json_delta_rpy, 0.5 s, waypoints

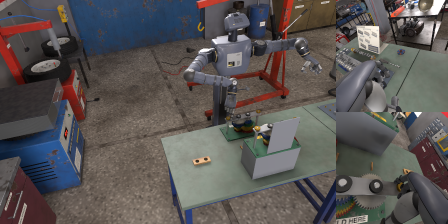R 512 -153 163, 0 0 -100, 90 -43 0, 71, tips 15 -12 123, 15 105 124, 7 44 74, -10 40 66, -22 38 59. L 463 421 356, 28 -20 -94, -57 -82 1, 30, tips 16 -16 107, 16 -78 108, 6 -43 74, -10 -40 66, -22 -39 59. Base. Camera 1788 -723 1230, -80 7 -60, 15 98 -9

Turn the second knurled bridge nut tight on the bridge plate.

{"right": {"position": {"x": -16.4, "y": -36.9, "z": -0.4}, "rotation": {"roll": 0.2, "pitch": 0.0, "yaw": 0.0}, "thumb": {"thumb_x": 0.3, "thumb_y": 0.1, "thumb_z": 0.1}, "index": {"index_x": -0.3, "index_y": 0.0, "index_z": 0.5}, "middle": {"middle_x": 0.0, "middle_y": 0.0, "middle_z": 0.1}, "ring": {"ring_x": 0.0, "ring_y": 0.1, "ring_z": 0.1}, "little": {"little_x": 0.2, "little_y": 0.0, "little_z": 0.0}}, "left": {"position": {"x": 0.5, "y": -2.0, "z": 0.7}, "rotation": {"roll": 0.1, "pitch": 0.0, "yaw": 0.0}, "thumb": {"thumb_x": -0.2, "thumb_y": 0.4, "thumb_z": -0.2}, "index": {"index_x": 0.2, "index_y": -0.7, "index_z": 0.0}, "middle": {"middle_x": 0.0, "middle_y": 0.0, "middle_z": 0.1}, "ring": {"ring_x": 0.0, "ring_y": 0.0, "ring_z": 0.1}, "little": {"little_x": 0.2, "little_y": 0.0, "little_z": 0.0}}, "base": {"forward": 0.1, "left": 0.0, "turn_left": 0.0}}
